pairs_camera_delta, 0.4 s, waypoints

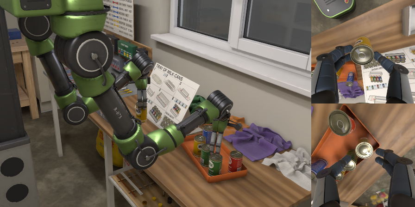R 249 177 1321, -2 91 41, -37 38 -85, 58, tips 0 -38 146, 12 37 146, -12 37 147. L -68 3 1536, -1 91 41, -14 -41 90, 46, tips 0 31 144, 12 -31 146, -12 -32 146. Base. Camera 1638, 1 -91 -41

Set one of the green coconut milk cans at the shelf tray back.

R: position x=-1 y=+41 z=+18 rotation rx=-0.1 ry=-0.4 rz=-0.7 grip=+1 thumb thumb_x=+0 thumb_y=+0 thumb_z=+0 index index_x=+0 index_y=+0 index_z=+0 middle middle_x=+0 middle_y=+0 middle_z=+0 | L: position x=+0 y=+0 z=+0 grip=-15 thumb thumb_x=+0 thumb_y=-16 thumb_z=-4 index index_x=+0 index_y=+14 index_z=-3 middle middle_x=+0 middle_y=+15 middle_z=-3 | base forward=+0 left=+0 turn_left=+0.0
